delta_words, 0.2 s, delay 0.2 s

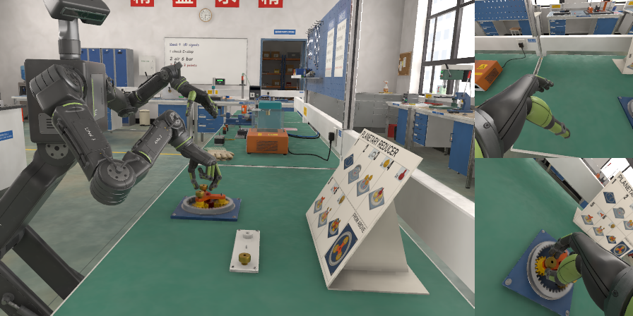R -98 332 1196, 1 100 1, 100 -1 -2, 30, tips 15 24 124, 24 70 125, 7 69 125, -10 41 66, -22 40 58. L -140 146 1600, 18 84 -52, -95 1 -32, 96, tips 15 12 123, 21 -106 124, 4 -106 125, -13 -107 122, -28 -104 102. Base. Camera 399, 0 20 98, 100 -2 0

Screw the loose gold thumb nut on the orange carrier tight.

R away 1 ccw 25 close 1t500500500i500500500m500500500r500500500l501499501 L right 0 B500500500
